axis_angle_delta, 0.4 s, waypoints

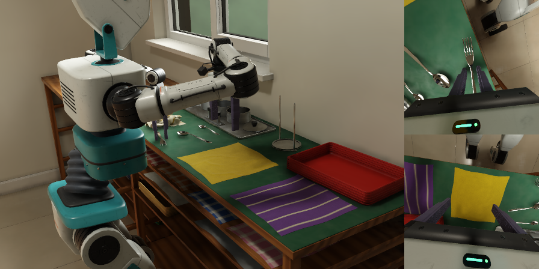R 431 -92 172, 0 0 -100, 0 100 0, 128. L 343 288 18, -1 0 -100, -97 25 0, 30. Base. Camera -341 -1401 702, 43 83 -35, 88 -48 -5

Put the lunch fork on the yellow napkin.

right position: 0.0 0.0 0.0
left position: -0.1 0.0 -1.1
base: 0.0 0.0 0.0
